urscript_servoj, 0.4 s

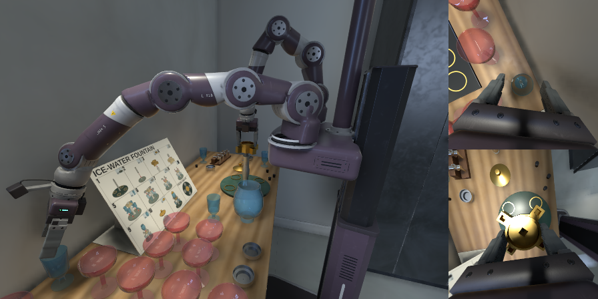R joints -25 12 33 120 -36 23 -43, 318 -125 242, 4 -23 -97, -98 -20 1, 70. L joints 38 78 2 50 -25 29 -132, 533 610 138, 18 39 -91, 92 -40 1, 74. Torso joints 845. Base. Camera -31 761 507, 45 -84 -30, -88 -48 1
servoj([-0.4287, 0.2021, 0.5806, 2.0954, -0.6341, 0.3930, -0.7439]) # right
rq_move(66) # right
servoj([0.6564, 1.3682, 0.0380, 0.8759, -0.4282, 0.5026, -2.3010]) # left
rq_move(53) # left
set_torso([0.845])
set_base([0.000, 0.000, 0.0000])

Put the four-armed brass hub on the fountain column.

servoj([-0.4305, 0.2116, 0.5785, 2.0832, -0.6360, 0.4044, -0.7414]) # right
rq_move(93) # right
servoj([0.6564, 1.3696, 0.0373, 0.8744, -0.4272, 0.5035, -2.3020]) # left
set_base([0.000, 0.000, -0.0002])
